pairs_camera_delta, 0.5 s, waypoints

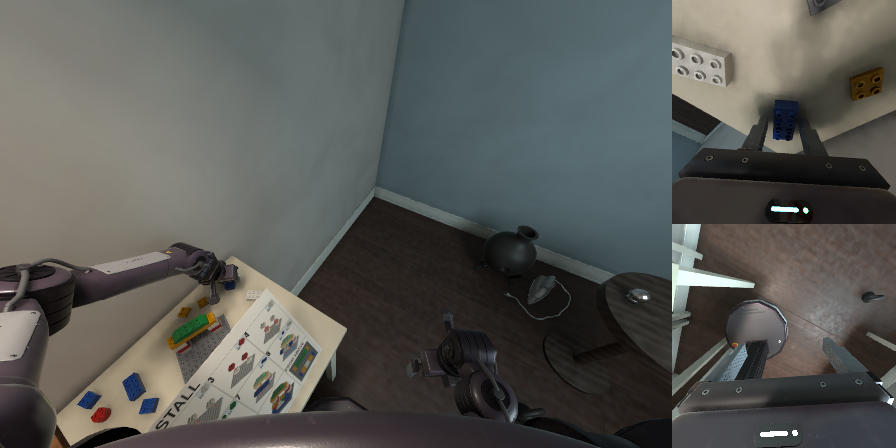R 248 372 589, 0 67 75, 100 -1 1, 110. L -392 207 858, -5 41 91, -98 13 -11, 45. Base. Camera 804, 0 -66 -75

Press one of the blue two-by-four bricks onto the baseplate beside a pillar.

R: position x=+0 y=+0 z=+0 rotation rx=+0.1 ry=+0.0 rz=+0.0 | L: position x=-1 y=+2 z=+3 rotation rx=+0.0 ry=-0.4 rz=+0.3 grip=-25 | base forward=+0 left=+0 turn_left=+0.0
